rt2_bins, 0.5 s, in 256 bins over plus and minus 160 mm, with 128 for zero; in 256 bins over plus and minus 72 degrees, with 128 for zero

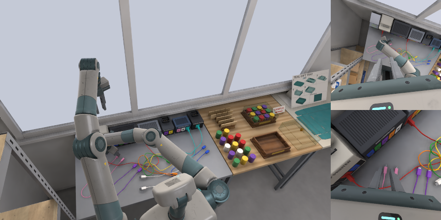R 710 82 53, 16 -31 -94, -89 -46 0, 28. L 644 119 572, 1 0 -100, 26 -97 0, 30. Base. Camera -183 212 1348, 61 -35 -71, -47 -88 3

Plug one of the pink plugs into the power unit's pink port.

0 128 128 105 128 127 127 202 128 128 128 128 128 128 196 128 128 128
